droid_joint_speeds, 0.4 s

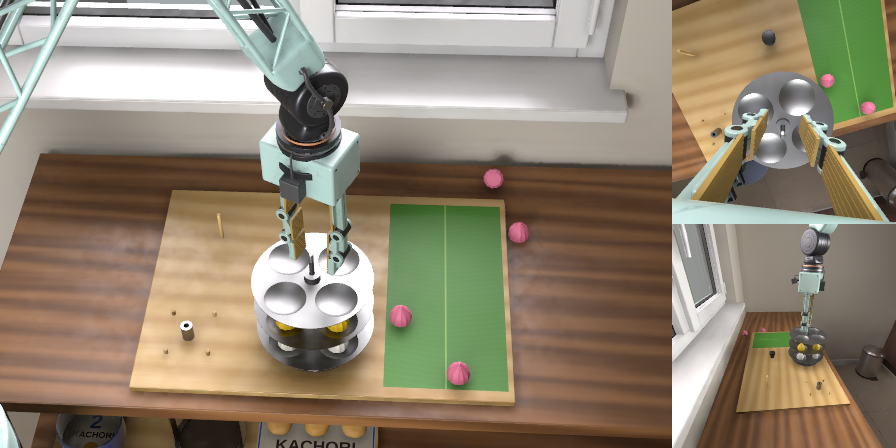R joints 51 34 122 0 24 -27, 428 -498 217, 0 0 -100, -41 -91 0, 54. Torso joints 228. Base. Camera -663 -647 1509, 66 7 -75, 8 -100 -2

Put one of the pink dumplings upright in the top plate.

[0.00, 0.16, -0.45, -0.01, 0.28, 0.42, 0.69, 0.000, 0.000, 0.000, 0.000]
